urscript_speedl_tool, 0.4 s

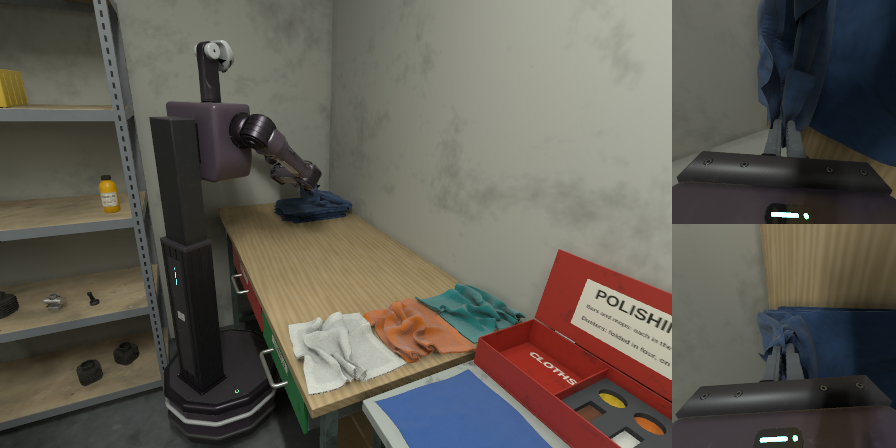R -108 453 1769, 65 69 31, -62 72 -31, 6. L -195 453 1940, 65 69 32, -61 73 -31, 7. Base. Camera 1441, 1 34 94, 100 -3 0

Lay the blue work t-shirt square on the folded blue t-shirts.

speedl(in_tool([0.000, 0.094, -0.002, -0.06, 0.00, 0.00]), a=5) # right
rq_move(239) # right
speedl(in_tool([-0.001, 0.094, -0.002, -0.09, -0.01, 0.00]), a=5) # left
rq_move(244) # left
set_base([0.000, 0.000, 0.000])
